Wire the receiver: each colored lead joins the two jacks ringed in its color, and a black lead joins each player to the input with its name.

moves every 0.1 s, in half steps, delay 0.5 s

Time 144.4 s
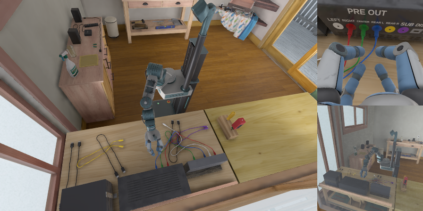C555 R510743327522574436416548525037t500472658i528500658m500528658r473500658e503660430

R515502579523476513500
R516502578522476514500
R518504579522476517500
R518506579522474517500
R518512579522474517500
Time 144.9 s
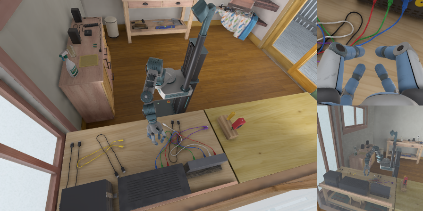C555 R514746348525587459407534515037t500472658i528500658m500528658r472500658e504655437

R516518578521476519500
R518526579520476520500
R518536579519476522500
R517542576516476522500
R514538564514480518500
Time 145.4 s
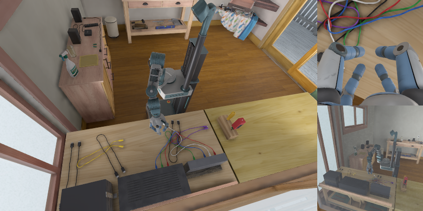C555 R518748369519596481402519499037t500472658i528500658m500528658r472500658e508651444

R511530548510486513500
R505518526507492508500
hold
hold
R500500500
